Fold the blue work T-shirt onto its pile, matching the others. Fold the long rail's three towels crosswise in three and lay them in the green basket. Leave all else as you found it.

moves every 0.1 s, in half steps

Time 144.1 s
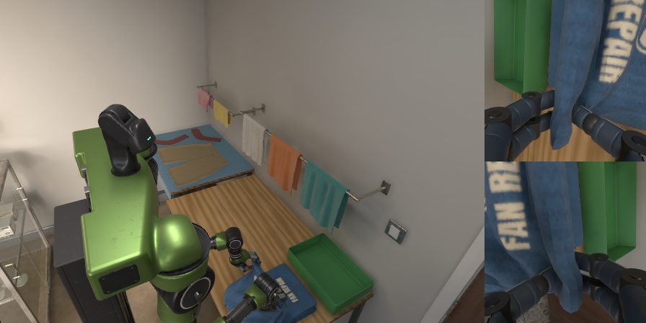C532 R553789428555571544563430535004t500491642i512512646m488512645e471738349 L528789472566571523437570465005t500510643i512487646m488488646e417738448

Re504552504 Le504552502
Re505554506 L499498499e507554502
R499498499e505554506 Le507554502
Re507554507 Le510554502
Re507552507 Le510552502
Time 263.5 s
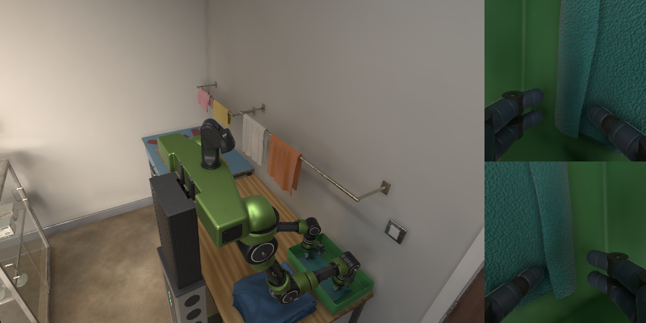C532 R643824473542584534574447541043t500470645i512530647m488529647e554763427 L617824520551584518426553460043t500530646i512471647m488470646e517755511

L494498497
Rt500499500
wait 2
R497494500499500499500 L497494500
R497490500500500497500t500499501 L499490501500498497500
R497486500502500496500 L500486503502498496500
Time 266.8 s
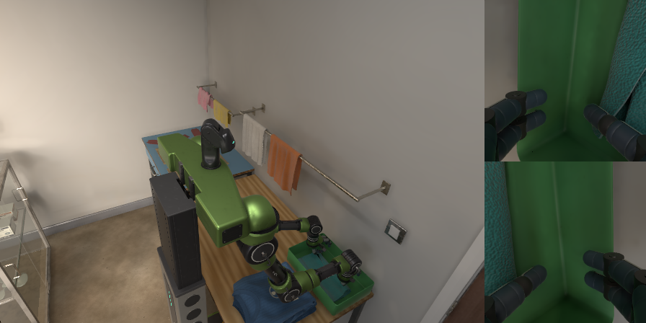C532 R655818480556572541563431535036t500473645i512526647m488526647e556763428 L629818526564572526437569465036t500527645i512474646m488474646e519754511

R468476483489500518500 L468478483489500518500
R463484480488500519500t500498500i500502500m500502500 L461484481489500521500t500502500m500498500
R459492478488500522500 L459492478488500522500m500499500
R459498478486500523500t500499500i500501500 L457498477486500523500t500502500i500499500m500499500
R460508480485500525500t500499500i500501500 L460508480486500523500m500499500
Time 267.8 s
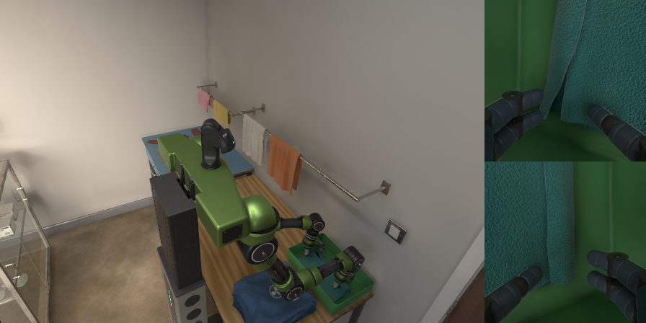C532 R641820472532591528580458544043t500469645i512530647m488529647e558761429 L616820519540591513421542456043t500530645i512471646m488471647e521752512

hold
hold
hold
R500500500 L500498503
R501502501 L503500503
R503504503 L504502504
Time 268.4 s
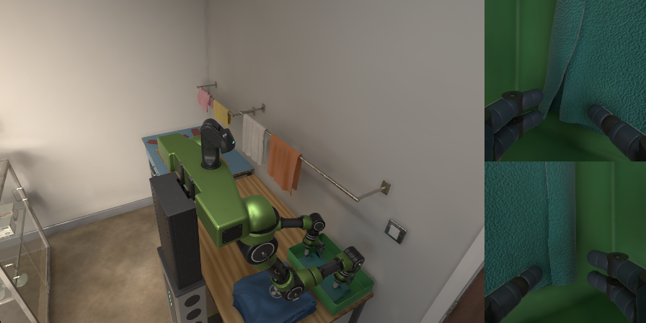C532 R641821472532591527580459544043t500469645i512530647m488529647e559761429 L616820519540591513420541456043t500530645i512471646m488471647e522752512

R504504504 L507504505
R504506504 L508504506
R504508504500500503500 L510504508
R504508504 L511504509
R503508503 L511504509
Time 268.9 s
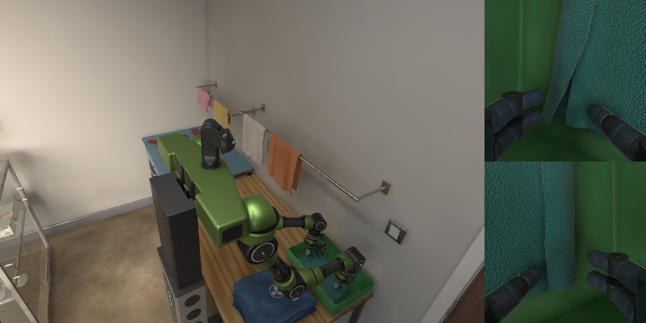C532 R643822473531591527580460544043t500469645i512530647m488529647e561760430 L618822520540591513420541456043t500530645i512471646m488471647e524749513

R501510501 L511504509499500501500
R500510500 L511504509
R499510501 L512502508
R499508501 L510502508
R503504503500500497500 L512500508500500497500
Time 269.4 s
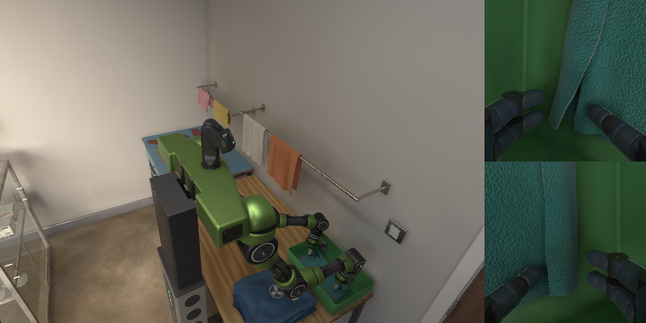C532 R643825474531591527580460544043t500469645i512530647m488529647e561759430 L621823522539591512420540455043t500530645i512471646m488471647e529745514

R507500505 L511502509502500496500
R508496506502500496500 L510500508
R510494508503500494500 L510500508503500494500
R510492508503500494500 L508498506503500494500
R510490508503500494500 L507498505503500494500
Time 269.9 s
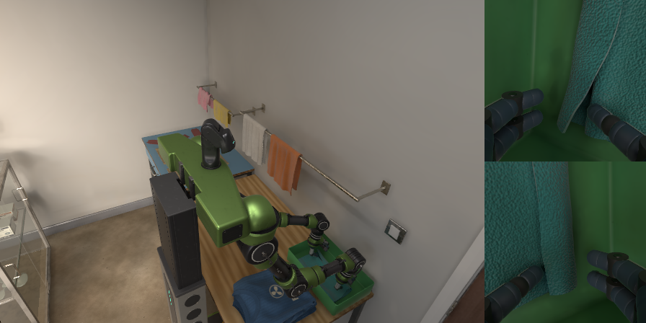C532 R646824475534590529579457543043t500469645i512530647m488529647e562759431 L624823524542590513421544456043t500530645i512471646m488471647e531744514

R508488506503500494500 L504496504503500494500
R507488505503500494500 L503496503503500494500
R503488503
R503490503502500496500 L499498501
hold
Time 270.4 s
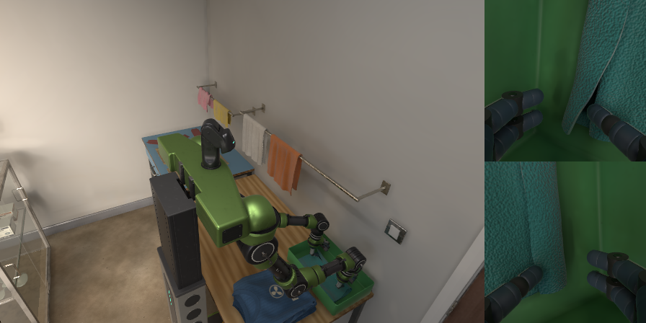C532 R647822476536588530577453543043t500469645i512530647m488529647e562759431 L625823524545588515423546457043t500530645i512471646m488471647e530744514

hold
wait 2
R497496500 L497496503
R496496498 L495496507
R496494498 L492498512t500496499i500503500m500503500
R496494498 L491500514t500497500
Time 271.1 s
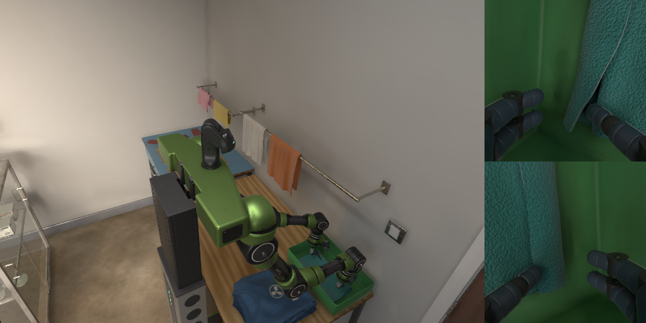C532 R647822476537588530577453543043t500469645i512530647m488529647e562759431 L625823525545588515423546457040t500529645i512471646m488472647e530744515

R494492500 L492500515t500492498i500506499m500506499
R493492498 L494502517499502501500t500498500i500502500m500502500
R493492498 L497506514t500494499i500505499m500505499
R493492498 L499510511497500503500t500500501i500501501m500501501
R496492498 L501514507t500496500i500503500m500504500
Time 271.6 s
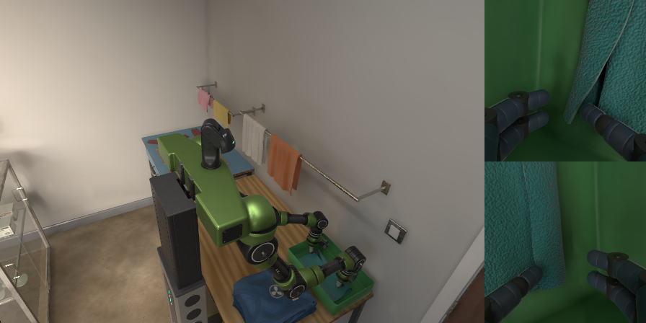C532 R647821475537588530577453543043t500469645i512530647m488529647e561760430 L625824528544589514422545457030t500523645i512476646m488476646e531743516

R496492498 L503514506t500501501i500501501m500501501
R496494498 L506512503t500496499i500503499m500504499
R493494498 L510510499t500500501i500502500m500501500
R493494498 L512506495t500496499i500503499m500504499
R493494498 L510504491t500500501i500502501m500501501
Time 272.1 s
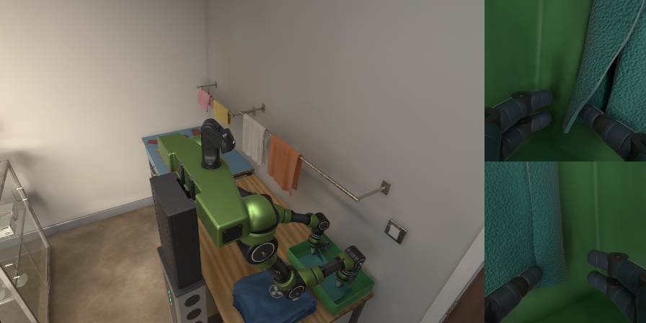C532 R646820475537588530577453543043t500469645i512530647m488529647e560760430 L627827528543589513422545456024t500521645i512479646m488480646e537736517

L506500489t500495498i500503499m500504499
R496496498 L502498490t500501501i500500501m500500501e549426504
Le541438503
R497496500 Li500499501
Lm500499500
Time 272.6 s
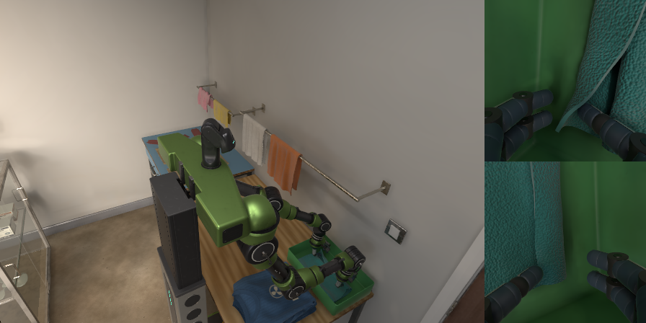C532 R646819475537588530577453543043t500469645i512530647m488529647e560760430 L629828527543589514422545456024t500521645i512480647m488480647e545724517

hold
hold
hold
hold
L492498497t500497500i500503500m500503500e483532496
L489498497t500493498i500505499m500505499e468556494
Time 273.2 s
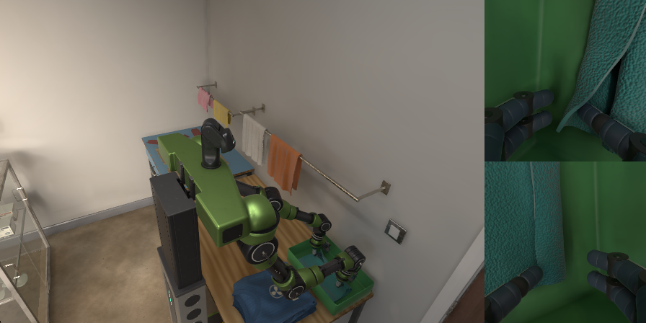C532 R646819475537588530577453543043t500469645i512530647m488529647e560760430 L629828527543589513422545456024t500521646i512480647m488480647e545725517

L485502495t500497500i500504500m500503500e464558493
L485500495500500500500t500496499i500503499m500503499e472544496
L485500495t500487495i500511496m500511496e480528496
L485502495t500496500i500505500m500504500
L486502494i500503501
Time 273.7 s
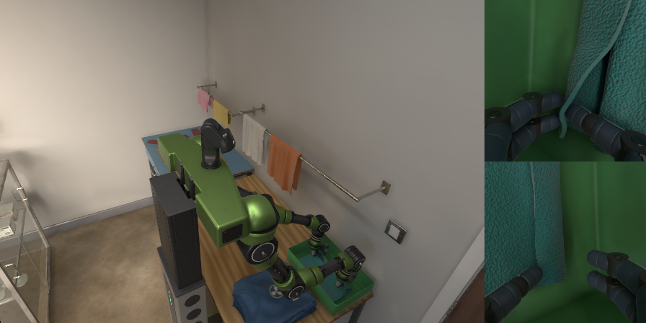C532 R646819475537588530577453543043t500469645i512530647m488529647e560760430 L626829526543589513422544456003t500510643i512489645m488489645e538735516

L486502494t500502503i500500502m500500502
Lt500499502i500503501m500503501
Lt500497501i500504500
Lt500496500i500505500m500504500
Lt500495500i500505500m500505500
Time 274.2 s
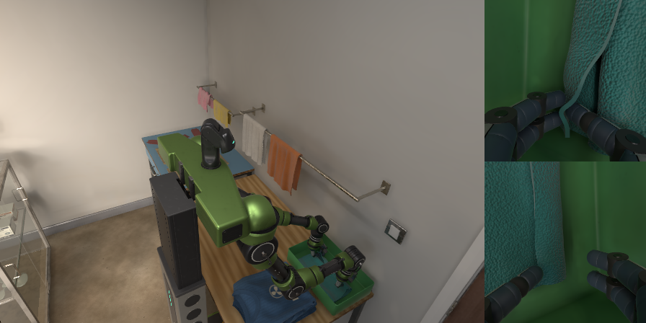C532 R646819475537588530577453543043t500469645i512530647m488529647e560760430 L625829525543589513422544456000t500508645i512492647m488491647e536738516

Lt500495500i500505500m500505500
Lt500495500i500506500m500505500
Lt500498499i500507499m500506499
Lm500508499
Lt500487494i500511495m500510496
Lt500474486i500520489m500519490
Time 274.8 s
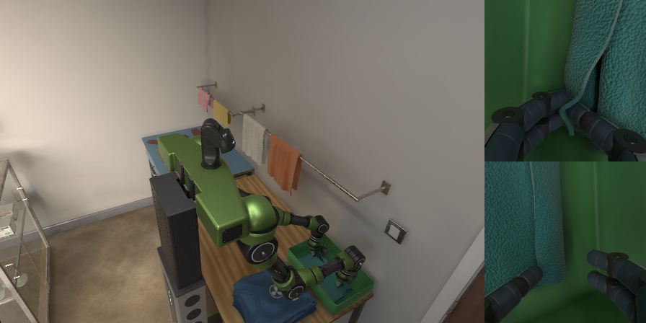C532 R646819475537588530577453543043t500469645i512530647m488529647e560760430 L625829525543589513422544456000t500509647i512495648m488495648e536738516

Lt500464475i500528482m500527483
Lt500464475i500528482m500527483
hold
L497494500t500467476
L500488503500502497500
L501480504500502494500
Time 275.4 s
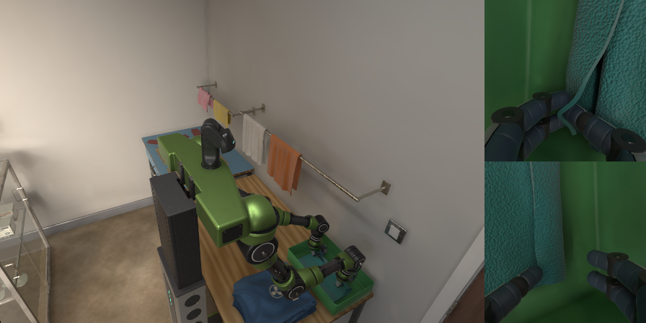C532 R646819475537588530577453543043t500469645i512530647m488529647e560760430 L626828525544589513422545457000t500505645i512496647m488496647e535738516

L501470504500502492500
L498464504502502490500
L500458503503502489500
L499458501502504487500
L497458500502504487500
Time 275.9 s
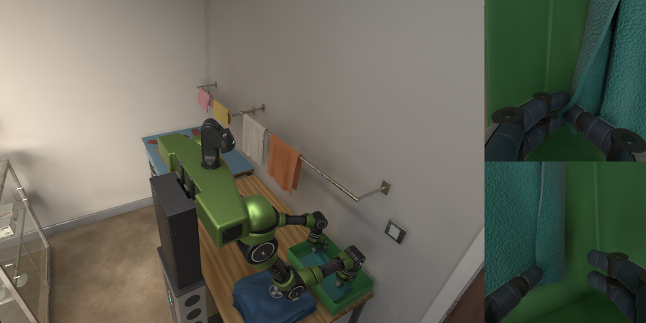C532 R646819475537588530577453543043t500469645i512530647m488529647e560760430 L627822526550586513424550458000t500505645i512496647m488496647e528746515

L496458498501504486500
L496458498501504486500
L496460498502502487500
L496466498502502490500
L497474497502502493500
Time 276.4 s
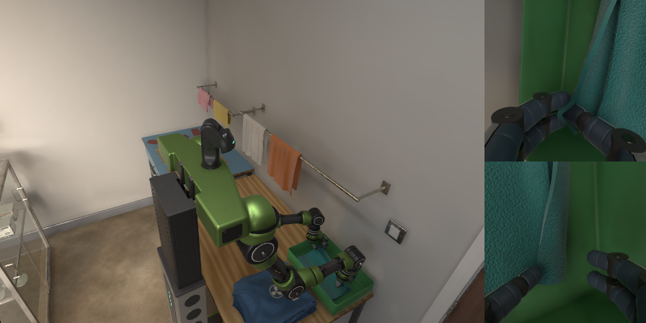C532 R646819475537588530577453543043t500469645i512530647m488529647e560760430 L626813525558581513428558461000t500505645i512496647m488496647e521752514

hold
hold
hold
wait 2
R494498503501498501500
R491498505503498503500
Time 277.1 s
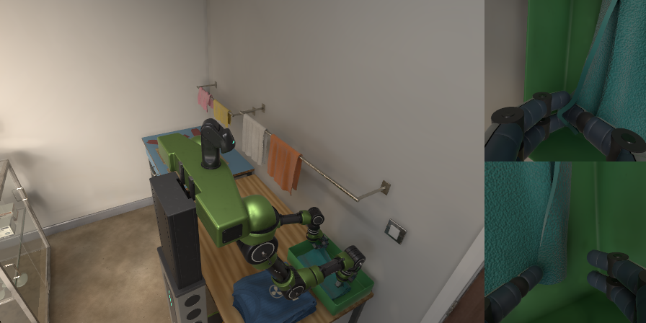C532 R646819475537588530577453543043t500469645i512530647m488529647e560760430 L627812525559580513429558461000t500505645i512496647m488496647e520753514

R488498511506496503500
R488498514506496503500
R485500516508496503500
R482500519508496503500
R481500520510494505500
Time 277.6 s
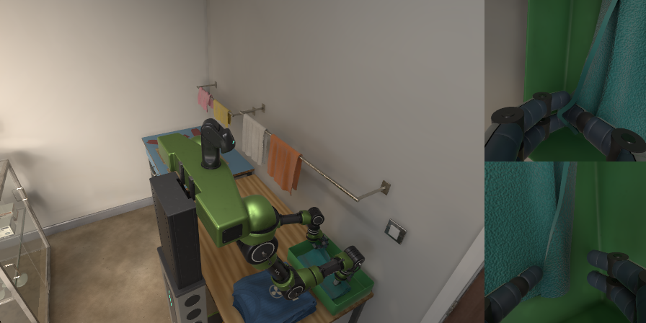C532 R643819478533587536577453543043t500469645i512530647m488529647e559760430 L627812525559580513429558461000t500505645i512496647m488496647e520753514

R482500522508494506500
R485504522507494505500
R486504523507496505500 L497498500
R488506522506496503500
R488506522506496503500
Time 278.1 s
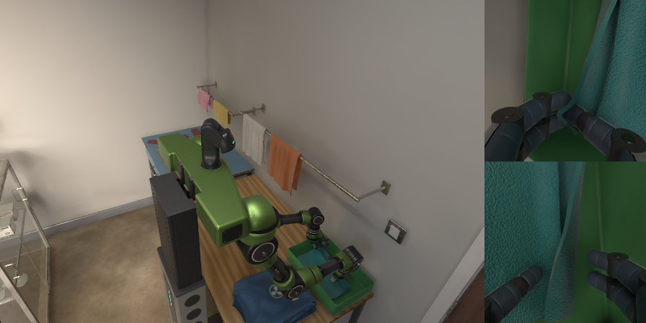C532 R640821483529586542577453543043t500469645i512530647m488529647e559760430 L627812525559580513429558461000t500505645i512496647m488496647e520753514

R490510522506496503500
R493510522507496502500
R500510521
R503510519
R506506513
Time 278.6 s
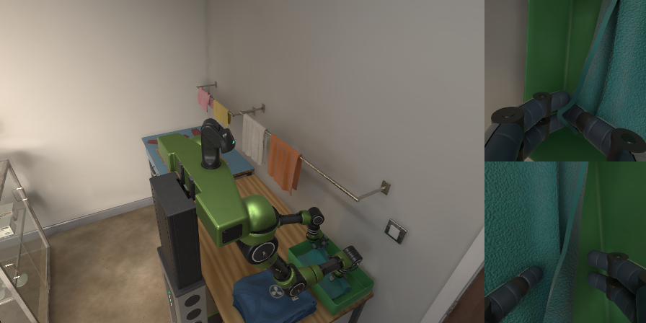C532 R640823488527585545577453543043t500469645i512530647m488529647e561759432 L627812525559580513429558461000t500505645i512496647m488496647e520753514

R507502510
R505500506
hold
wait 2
R500496500t500501500i500499500
R503496503m500498500
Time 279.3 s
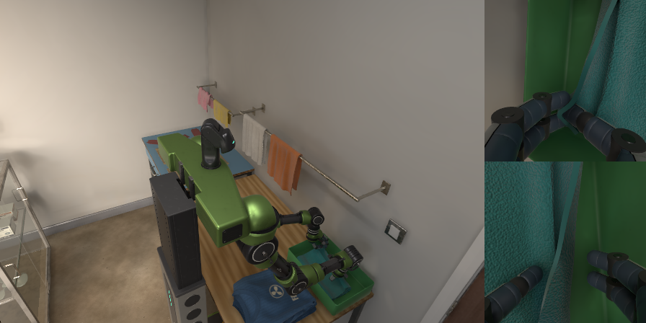C532 R641824489527585545577453543043t500469645i512530647m488529647e562758433 L627812525559580513429558461000t500505645i512496647m488496647e520753514

R507496502m500499500
R510496502501502499500m500498500
R511494498500502497500t500501500i500499500m500500499
R510492493500502494500m500498500
R510492488t500504499i500496499m500496499
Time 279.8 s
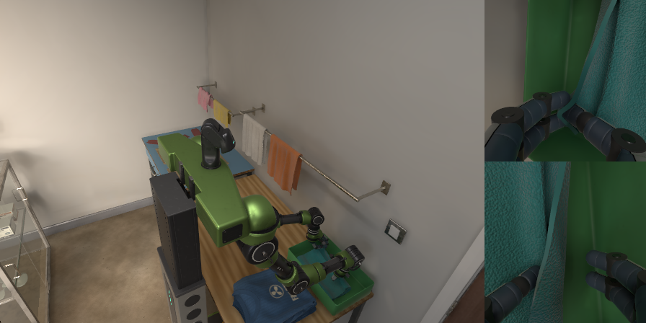C532 R644823489528585545577452542040t500471645i512529647m488527647e564757433 L627812525559580513429558461000t500505645i512496647m488496647e520753514

R508494485499502496500t500502500i500498500m500499500
R509496483499502496500t500504499i500496499m500497499
R508498482499502496500t500499500i500500501m500499500
R509496481t500500501i500499500m500501500
R509496481499502496500m500501500
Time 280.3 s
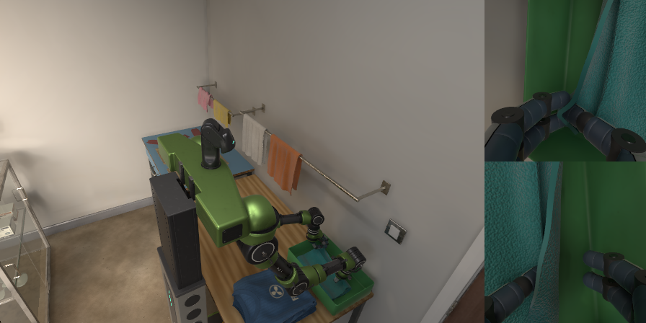C532 R646822485531584544576450542035t500473645i512526647m488525646e563758432 L627812525559580513429558461000t500505645i512496647m488496647e520753514

R509494481499502496500
R508496482499502493500t500501500
R508494485499504493500i500499500m500499500
R508494485499504493500t500501499i500499500m500501500
R508492485498504491500t500505499i500497500m500498500
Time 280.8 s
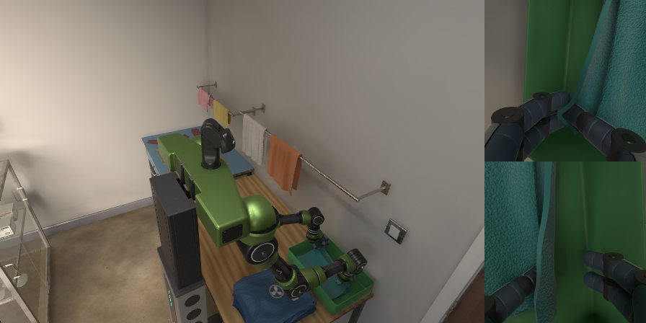C532 R648822481536583543574447541034t500474646i512525647m488525646e562759430 L627812525559580513429558461000t500505645i512496647m488496647e520753514

R508492485499504490500t500502500i500498500
R508490488500502492500t500505499i500496499m500497499
R508488490502502493500t500500501i500499500m500499500
R506490495503500494500
R504492499m500500501
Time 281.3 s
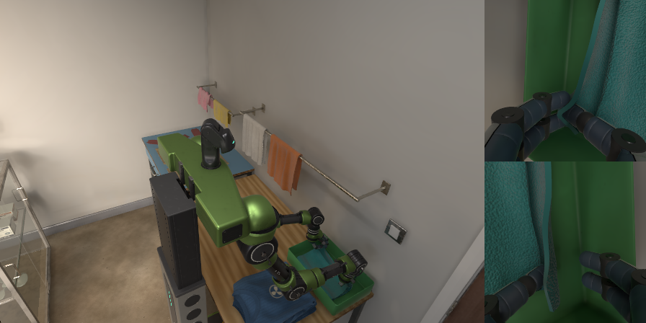C532 R651820479541581542572443539029t500477646i512522646m488523646e561760429 L627812525559580513429558461000t500505645i512496647m488496647e520753514

R501494501502500496500t500499500
hold
R499496501
hold
hold
R496500498t500503500i500497500m500497500
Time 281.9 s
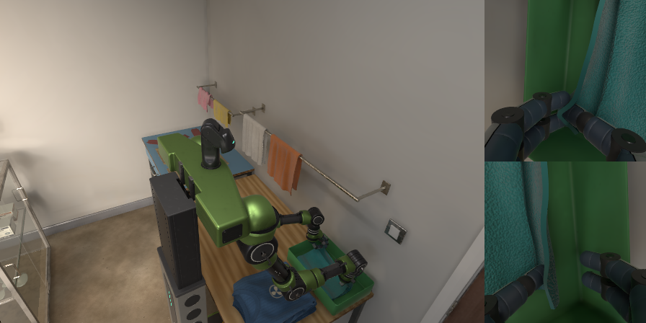C532 R651819479542580543571441539030t500476646i512523646m488523647e560760428 L627812525559580513429558461000t500505645i512496647m488496647e520753514

R492502497t500507498i500496499m500495499
R490504495t500503500i500497500m500497500
R490504495t500505500i500496500m500495500
R490504495i500496501
R490504495t500504500i500496500m500495500
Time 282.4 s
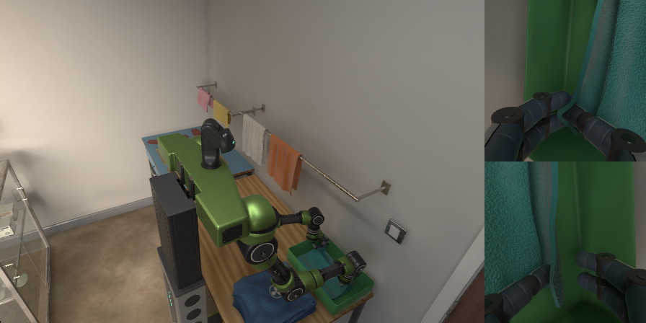C532 R650820478542580543571441539019t500482645i512518646m488518647e559761428 L627812525559580513429558461000t500505645i512496647m488496647e520753514

R490504495t500505500i500495500m500495500
R489504497t500505500i500495500m500495500
R489504497t500504500i500495500m500495500
R490504498t500505500i500495500m500495500
R493502498t500505500i500495500m500495500
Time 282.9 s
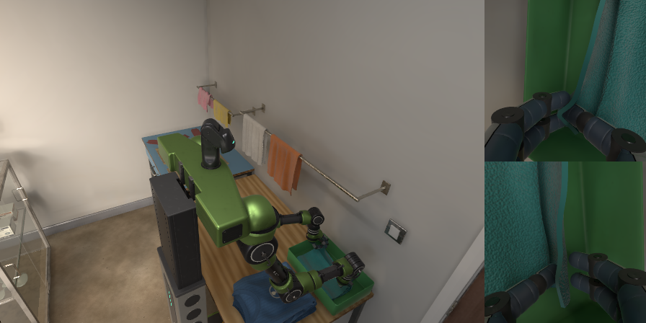C532 R648822477542580543571441539006t500488645i512511647m488511647e557762427 L627812525559580513429558461000t500505645i512496647m488496647e520753514

Ri500495500m500495500
Rt500505500i500495500m500495500
Rt500505500i500495500m500495500
Rt500505500i500494500m500494500
Rt500506499i500493499m500493499
Rt500509496i500492497m500492497
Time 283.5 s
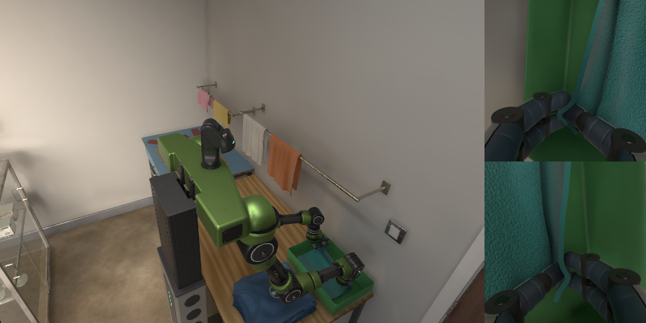C532 R648822477542580543571441539000t500492647i512507648m488506648e557762427 L627812525559580513429558461000t500505645i512496647m488496647e520753514

Rt500523487i500481490m500481490
Rt500534476i500472483m500472483
Rt500536474i500470482m500470482
Rt500535475m500471482
hold
Ri500472483
hold
R500488500501500499500 L497494500500500497500
R501480501502500496500 L497492500502500496500
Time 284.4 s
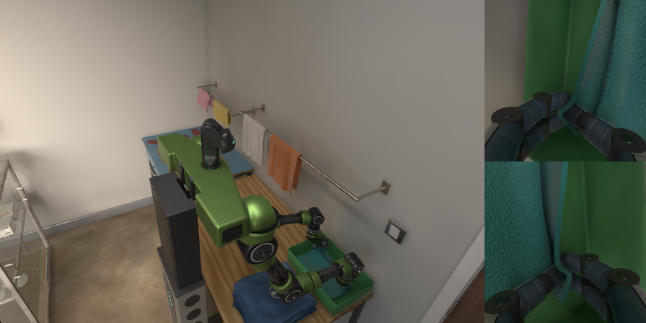C532 R648822477542580543571441539000t500494645i512505647m488505647e557762427 L627812525559580513429559461000t500505645i512496647m488496647e520753514

R504470502503500494500 L496488498503498494500
R506462503502500493500 L494484500505498493500
R506456503503500492500 L494478500506498492500
R506448503503500489500 L496472498506498489500
R503442503503500489500 L494468497506498489500
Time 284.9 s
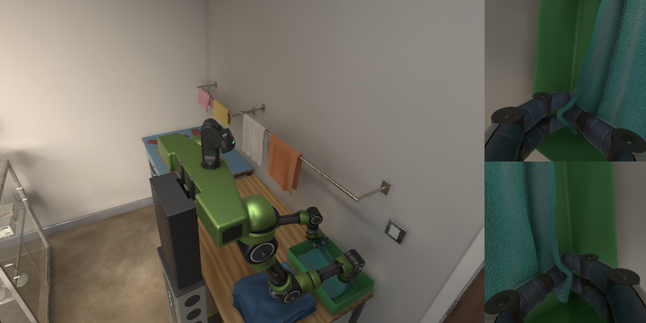C532 R650814478546576545568437538000t500494645i512505647m488505647e556763426 L626808525563576516432563462000t500505645i512496647m488496647e517755513

R501436501505502487500 L493462498508498488500
R499432501506502486500 L493454498509500486500
R497432500508500485500 L492448497509500486500
R494430500509500483500 L492440497509500483500
R493430498509500483500 L492436497509500483500
